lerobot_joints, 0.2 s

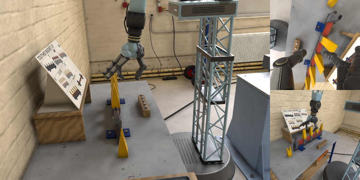R joints -56 50 -9 125 -34 0 63, 440 362 274, 16 -1 -99, 92 36 14, 54, tips 0 -40 175, 30 124 157, 0 38 178, -30 122 159. Torso joints 830. Camera 425 1503 660, -1 -93 -37, -100 2 -4
{"j1.pos": -55.7, "j2.pos": 50.0, "j3.pos": -9.5, "j4.pos": 125.0, "j5.pos": -34.3, "j6.pos": -0.3, "j7.pos": 63.3, "grip.pos": 36, "thumb_x.pos": 0.0, "thumb_y.pos": -39.8, "thumb_z.pos": 175.3, "index_x.pos": 30.3, "index_y.pos": 124.2, "index_z.pos": 157.0, "middle_x.pos": 0.0, "middle_y.pos": 37.8, "middle_z.pos": 178.1, "ring_x.pos": -30.3, "ring_y.pos": 122.3, "ring_z.pos": 159.2, "t1.pos": 830.3}

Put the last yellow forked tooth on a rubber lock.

{"j1.pos": -58.2, "j2.pos": 51.8, "j3.pos": -9.1, "j4.pos": 121.3, "j5.pos": -37.4, "j6.pos": 1.6, "j7.pos": 59.2, "grip.pos": 36, "thumb_x.pos": 0.0, "thumb_y.pos": -40.1, "thumb_z.pos": 175.3, "index_x.pos": 30.3, "index_y.pos": 123.9, "index_z.pos": 156.9, "middle_x.pos": 0.0, "middle_y.pos": 37.8, "middle_z.pos": 178.1, "ring_x.pos": -30.3, "ring_y.pos": 125.8, "ring_z.pos": 155.7, "t1.pos": 830.3}
